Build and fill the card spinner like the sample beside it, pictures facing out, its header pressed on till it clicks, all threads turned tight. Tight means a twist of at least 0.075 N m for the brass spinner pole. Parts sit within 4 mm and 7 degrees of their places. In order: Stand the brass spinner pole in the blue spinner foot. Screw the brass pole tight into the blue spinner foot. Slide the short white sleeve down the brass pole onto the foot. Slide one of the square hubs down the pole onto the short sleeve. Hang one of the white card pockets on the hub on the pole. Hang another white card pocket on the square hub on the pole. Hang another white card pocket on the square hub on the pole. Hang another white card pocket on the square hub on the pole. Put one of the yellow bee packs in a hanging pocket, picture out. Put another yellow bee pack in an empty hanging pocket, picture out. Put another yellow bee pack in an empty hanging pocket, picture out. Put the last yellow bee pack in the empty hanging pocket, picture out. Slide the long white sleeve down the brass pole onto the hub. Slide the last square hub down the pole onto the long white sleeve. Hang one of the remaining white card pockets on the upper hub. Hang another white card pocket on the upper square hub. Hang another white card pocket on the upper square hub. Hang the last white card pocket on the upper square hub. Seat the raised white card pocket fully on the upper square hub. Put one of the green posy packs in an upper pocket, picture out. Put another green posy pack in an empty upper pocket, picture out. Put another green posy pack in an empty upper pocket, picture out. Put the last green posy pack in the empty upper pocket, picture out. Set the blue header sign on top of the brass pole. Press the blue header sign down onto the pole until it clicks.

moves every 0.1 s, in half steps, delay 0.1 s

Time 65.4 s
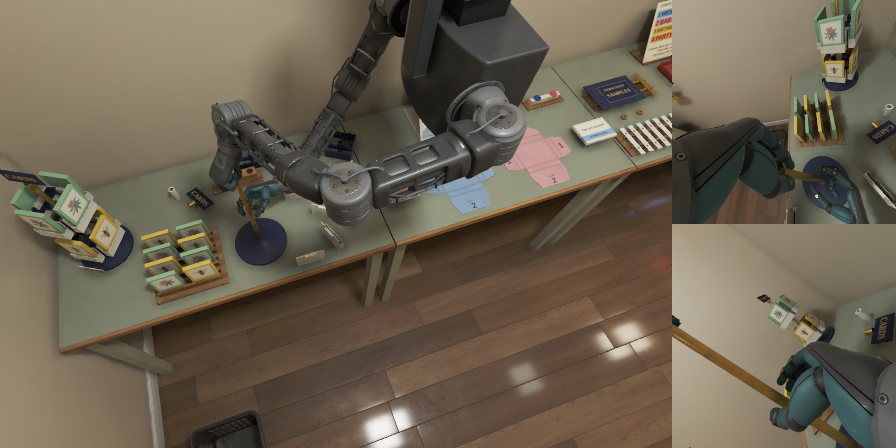C562 R429773412481498402402499519032t515523624i524571625m506570625r490540566e514730510 L429722409517596522563472572007t515466625i524444626m506443625r490460565e507661357

L498500501500512500500t502483494r500500497
L498500501500538500500m500509496r500500497
L498500501500570500500r500500497
L497500503500598500500r500499497e512498470
L497500503502612499500
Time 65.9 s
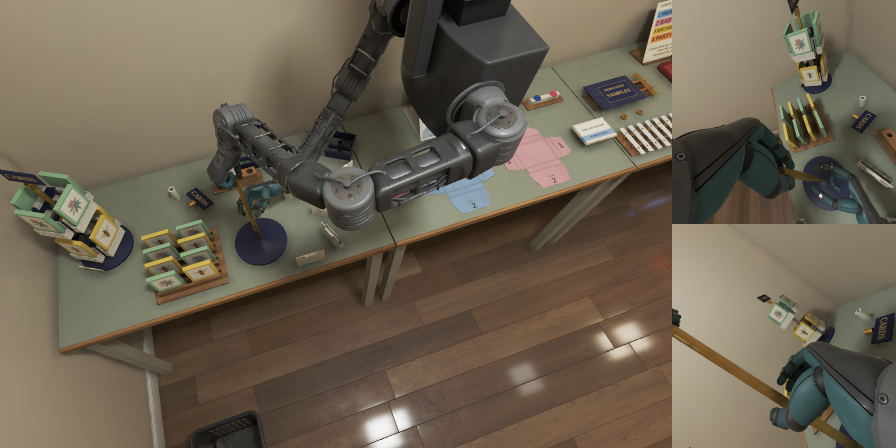C562 R429773412481498402402499519032t515523624i524571625m506570625r490540566e514730510 L429722409523596514584473547006t516465624i524445625m506443625r490460560e508661355

L497500503502616499500r500499497
L499500504500614500500
L499500504500612500500e502512499
L501500504500610500500t500483494r500499499
L501500502500610500500
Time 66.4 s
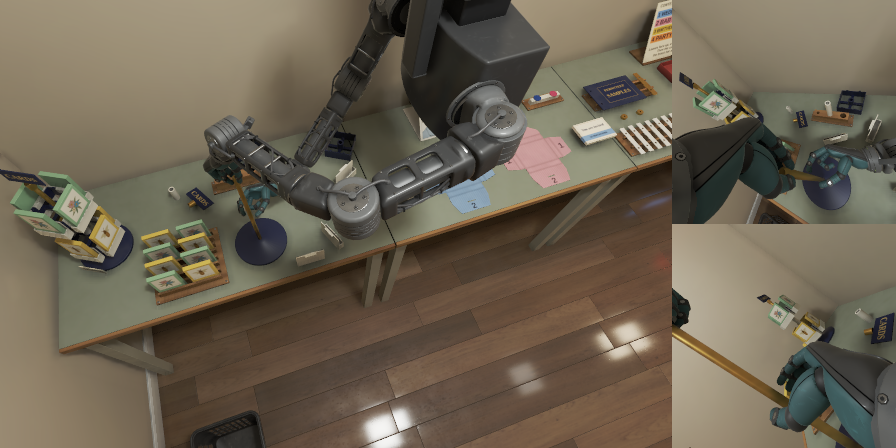C562 R429773412481498402402499519032t515523624i524571625m506570625r490540566e513729510 L429722409525596488585472456006t516466624i524445625m506443625r490458556e510663350

L501500502500610500500
L502500501500612500500e482506540
L502500501498614501500
L502500499498618501500
L502500499498620499500
